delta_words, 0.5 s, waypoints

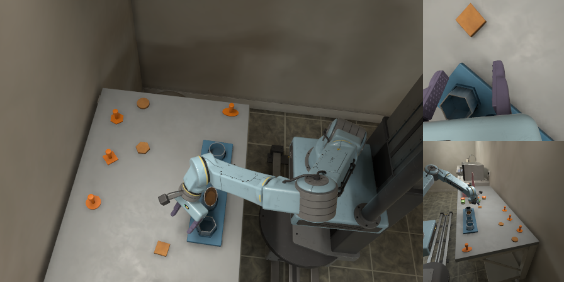R -39 1190 461, -42 83 -37, -69 -2 72, 63. Base. Camera 1276, 5 85 52, 100 -6 0

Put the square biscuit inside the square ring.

R left 63 down 18 near 72 tipnear 1 ccw 31
